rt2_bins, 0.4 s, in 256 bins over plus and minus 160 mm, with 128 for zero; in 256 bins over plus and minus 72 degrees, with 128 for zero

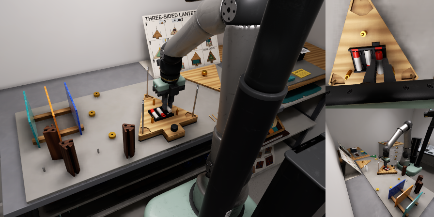R 412 -33 74, 0 0 -100, 0 -100 0, 13. Base. Camera -210 366 660, 66 -40 -63, -48 -88 6

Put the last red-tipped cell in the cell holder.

0 128 128 126 128 128 128 235 128 128 128
